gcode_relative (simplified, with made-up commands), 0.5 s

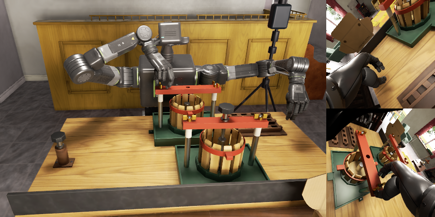R 292 -31 249, 0 -1 -100, 71 71 0, 45, tips 11 15 124, 24 75 125, 6 75 125, -10 40 66, -22 39 60. L 419 506 139, 0 0 -100, -97 26 0, 19, tips 15 -29 125, 24 -64 126, 7 -64 126, -10 -40 66, -21 -39 60. Base. Camera 1340 -110 674, -88 7 -46, 7 100 0

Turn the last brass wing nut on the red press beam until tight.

T1 G91 G1 X17.2 Y23.2 Z-0.7 A0.0 B0.0 C0.0 S32.3
T1 M100 (thumb) 3.8 3.3 -0.1
T2 G91 G1 X-0.3 Y0.1 Z0.1
